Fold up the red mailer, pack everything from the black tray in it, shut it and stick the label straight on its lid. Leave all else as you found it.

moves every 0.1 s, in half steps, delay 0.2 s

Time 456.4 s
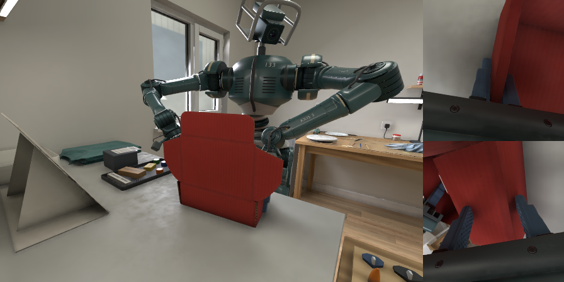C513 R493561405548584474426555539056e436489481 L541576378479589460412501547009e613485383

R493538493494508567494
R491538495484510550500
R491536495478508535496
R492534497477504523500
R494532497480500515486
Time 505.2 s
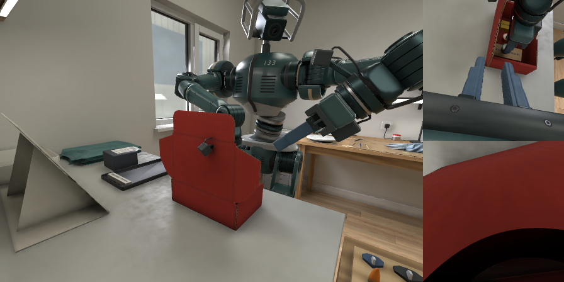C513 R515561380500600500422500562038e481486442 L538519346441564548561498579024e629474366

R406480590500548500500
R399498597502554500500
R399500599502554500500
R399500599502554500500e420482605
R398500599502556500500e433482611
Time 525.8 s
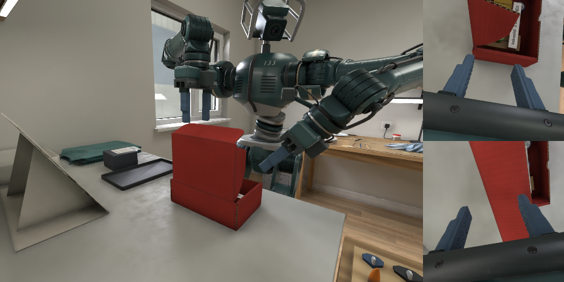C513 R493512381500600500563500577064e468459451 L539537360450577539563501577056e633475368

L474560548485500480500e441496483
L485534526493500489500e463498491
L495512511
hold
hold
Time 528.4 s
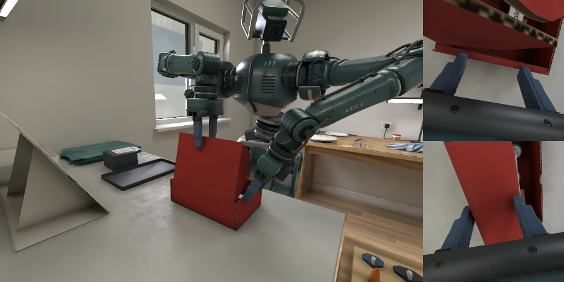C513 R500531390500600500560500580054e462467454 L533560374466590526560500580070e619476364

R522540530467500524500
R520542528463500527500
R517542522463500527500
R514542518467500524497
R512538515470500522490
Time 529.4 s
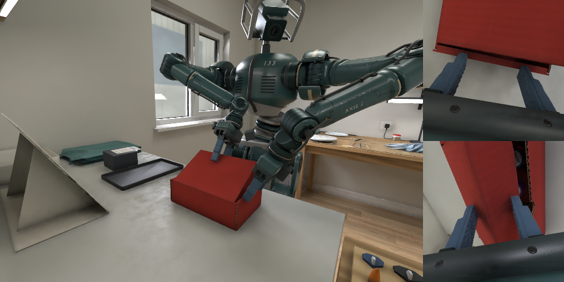C513 R509550403464580452548560564051e468469449 L533560374465590526560500580070e619476364

R505508507546500466500
R505512509548500464500
R507516507544500466500
R507520505540500469500
R504522503533500474500
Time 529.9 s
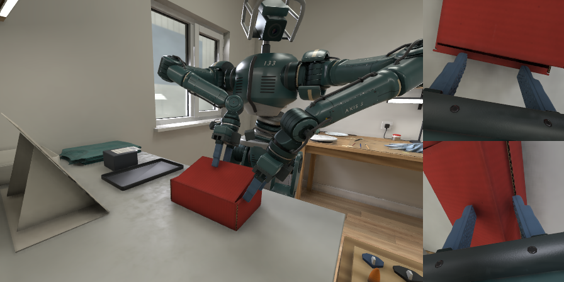C513 R511554405480594474556533576051e463471453 L533560374465590526560500580070e619476364

R504522501526500481500
R502520500515500490503
R500516500
R498510500
hold
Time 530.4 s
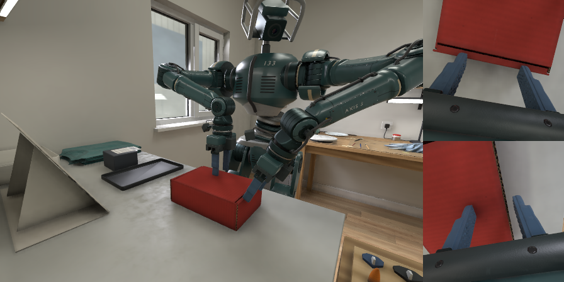C513 R512559407500600500560500580054e462477454 L533560374465590526560500580070e619476364

hold
R492470503500500500494 L504478498498502498487
R481436510500500500486 L505448493496504499481
R459414527 L499438490490522501500e502468502
R435416546500500500492 L495456491486544498489
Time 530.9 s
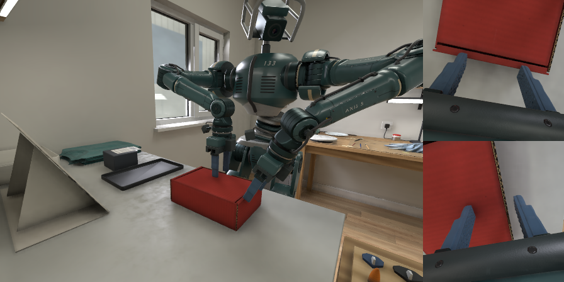C513 R512558407500600500560500580050e461477455 L534559374466590526560499580067e620476364

R418422555e442446584 L491474491479568497500
R418430555502500500497e448454587 L491480489473584495496
R435446544e463466573 L490482487471590496500
R456462532 L490484487469592496497
R476482517 L490488487469592496500
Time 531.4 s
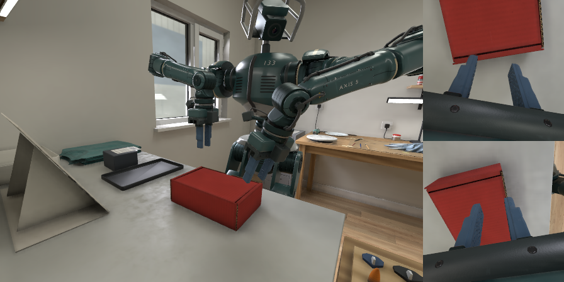C513 R495537418500600499560500580030e448463472 L532548371479595525589508545043e615470363

L488486485471592496496e458478501
L488486485471592496500e460474503
R500500500 L488486487471586496500
L493492493482556498500
L498498496
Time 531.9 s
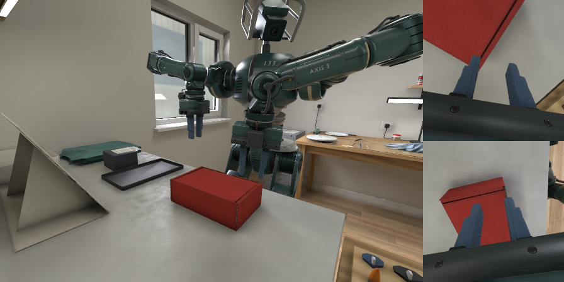C513 R489532422500600500560500580030e445461480 L530544367498600508592505461036e603465363

L500500498500502500500
hold
hold
R502502500500502498500
R504506498497506494500
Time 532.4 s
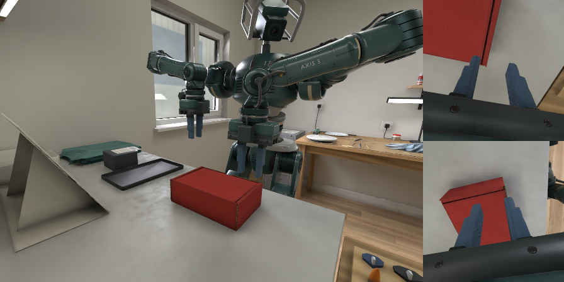C513 R489532422500600500560500580030e445461480 L529543366500600500580500440036e601464363

R505510495495514489500
R507514493492522483500
R507516489491530477500e482538531
R506520487490538471500
R502522486488548465500 L500502500
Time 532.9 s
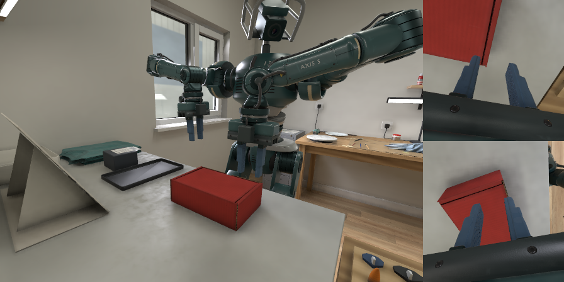C513 R491534421509599495569497572030e443463482 L529543366500600500580500440036e601464363

R496522482487556461500e479554559
R486522484489562457500e484562566
R474522485488570455500e488562578
R458522487490576453500e493558588
R443524495490582451500e500554597
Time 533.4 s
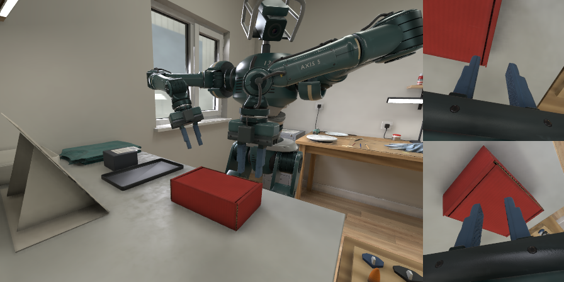C513 R489540417535590474591475533030e438477495 L529543366500600500580500440036e601464363

R422526504492586451500e505542606
R403526518492590453500e514532609
R385526534492592455500e520516612
R372526554491592457500e526500616
R362522574491590461500e532486611
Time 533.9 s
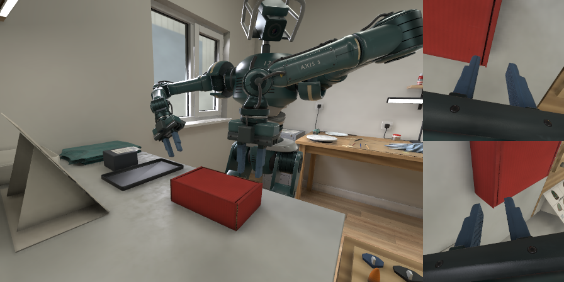C513 R470546418535570438572437469030e439489521 L529543366500600500580500440036e601464363

R358514592490588467500e537472604
R358504608487584473500e540454594
R366498621487576479500
R379496632490564485500
R398500640497554490500
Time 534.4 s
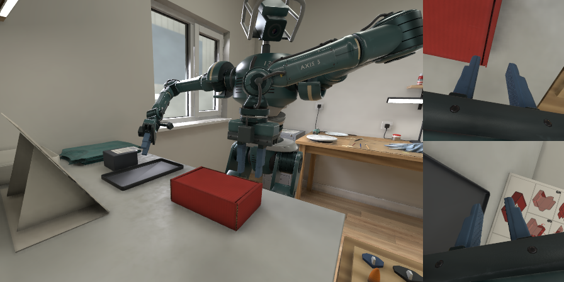C513 R434550442495557418511419443030e447484549 L529543366500600500580500440036e601464363

R421500639501542496500e530420533 Le500500502
R440498630504530498500e522412515
R451492625505524495500e519406504
R463480609505518495500e518416496
R478480585505512495500e512428486
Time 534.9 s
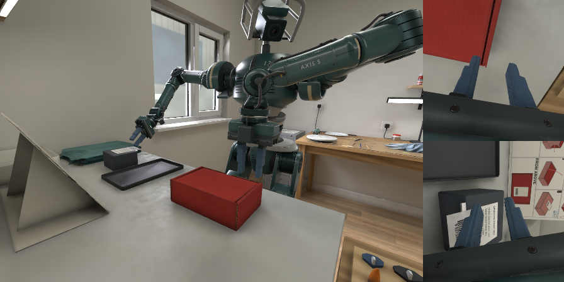C513 R412549477466557425483418445030e456466561 L529543366500600500580500440036e601464363

R485478570507508495500e509434479
R493478555507504493500e507442475
R497478545505502493500e505450473
R500482534505500491500
R501486526505498491500
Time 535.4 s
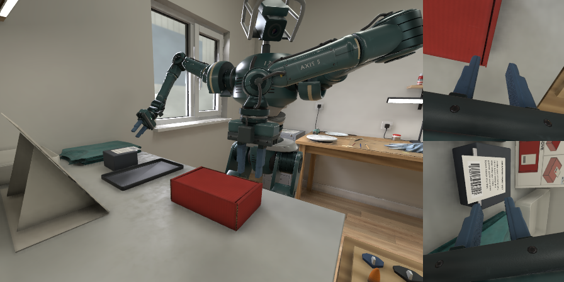C513 R408543496463562431475422443030e459446557 L529543366500600500580500440036e601464363

R502488518503498494500
R504490514501498496500
R503494508502500498500
hold
hold
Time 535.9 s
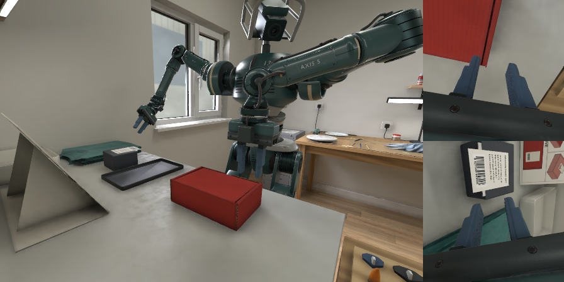C513 R408539502467566433471425440030e460438552 L529543366500600500580500440036e601464363

hold
R515526490479498509500
R527554476456498520500
R526574465443498525500
R513574462441498528497
R501562462454498522500
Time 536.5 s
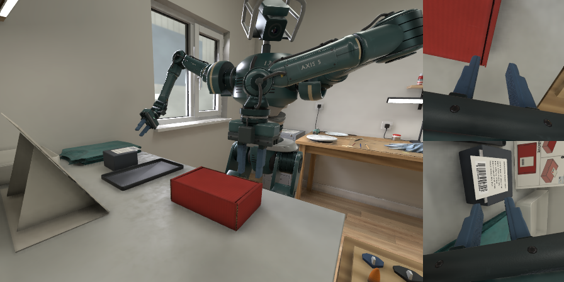C513 R411544500464554424476416452030e459448558 L529543366500600500580500440036e601464363

R492542465470500516493
R486522467485500508500
R486512467494500503495
R486506467
R488506469502500500482
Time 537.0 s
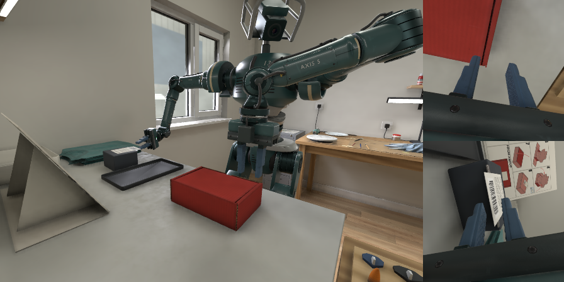C513 R411558490460517410493402484023e452479558 L529543366500600500580500440036e601464363

R492502481
hold
hold
R500504500
R500492500
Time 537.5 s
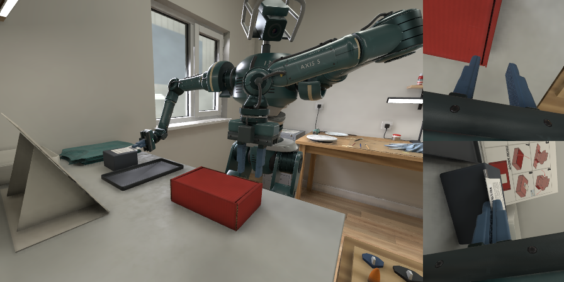C513 R409558485460517410493401485000e452482557 L529543366500600500580500440036e600464363

R500474500
R500448500
R508436497
R524440481502500498500
R545454458
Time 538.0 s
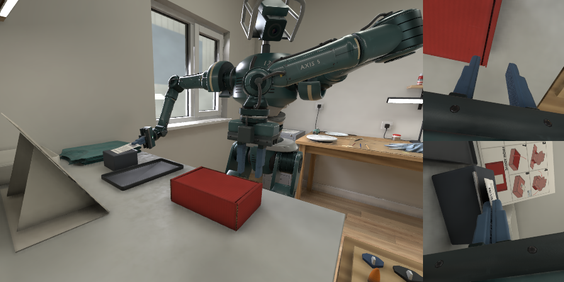C513 R409553485460518410493402484000e452476558 L529543366500600500580500440036e601464363

R566472433503498496500
R583488419503498496500
R590494410503498494500
R590494410505498493500
R590494410505496495500
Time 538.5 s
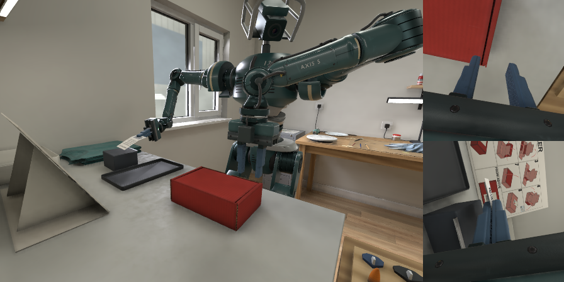C513 R422543472461521411490402481000e454468559 L529543366500600500580500440036e601464363

R590494410505496495500
R590494410505498495500
R590494410505498495500
R590496410505498495500
R590496410505498495500
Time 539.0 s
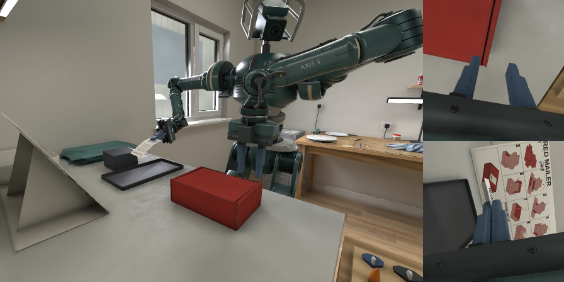C513 R445542448463527411485404477000e451483555 L529543366500600500580500440036e600464363

R592496414505498495500e496604416
R595498418505498493500e502598401
R597500419505498493500
R601504423505498495500
R606506428505496495500
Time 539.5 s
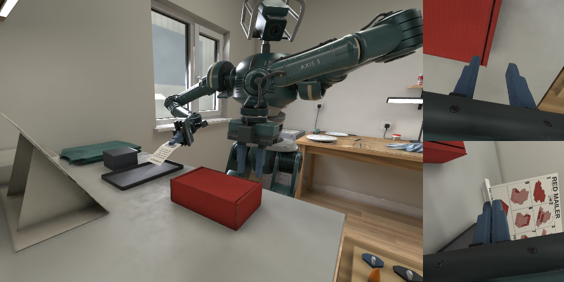C513 R469541425466532412481406473000e449510536 L529543366500600500580500440036e600464363

R606506432505498493500
R606506432503498494500e560564386
R602506433503498496500e565550391
R586506445503498496500e560534412
R566504460503498496500
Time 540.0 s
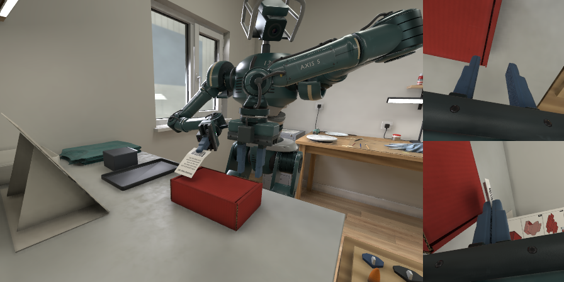C513 R497543406470538413476408468000e461532506 L529543366500600500580500440036e600464363

R536502479
hold
hold
hold
R500500500
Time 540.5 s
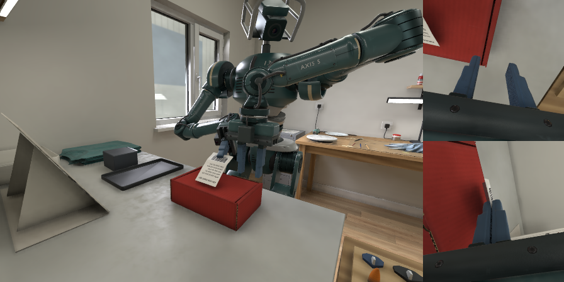C513 R511544397472541413475409466000e471537492 L529543366500600500580500440036e600464363

hold
R500512500
R502530502498500502500
R505540505495500505500 L483504512
R505536507491500507500 L456510532
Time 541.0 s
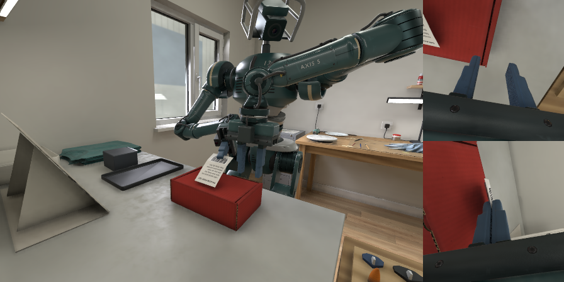C513 R511545397472540413475409466000e471537493 L529543366500600500580500440036e601464363

R505528507489500507500 L428518549
R505524505489500507500 L415522559e405514516
R505520507489500507500 L415530559e404516522
R505516507489500507500 L424544554
R505512505491500507500 L444552539500498500500
